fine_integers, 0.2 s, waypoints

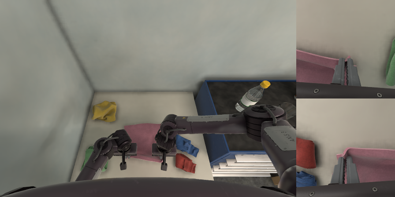R 301 -75 868, -8 0 -100, 2 100 -1, 4. L 304 109 867, -8 0 -100, -1 100 0, 4. Base. Head 0 54. Camera 127 0 1641, 58 0 -81, 0 -100 0
30082,-7480,86824,-275,-30578,76,413,30400,10937,86722,77,-30608,1,393,0,0,0,-2,9495

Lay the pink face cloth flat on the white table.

28504,-7881,85114,-144,-30390,341,0,28892,11310,85028,97,-30463,-138,0,9,4,0,2,9493
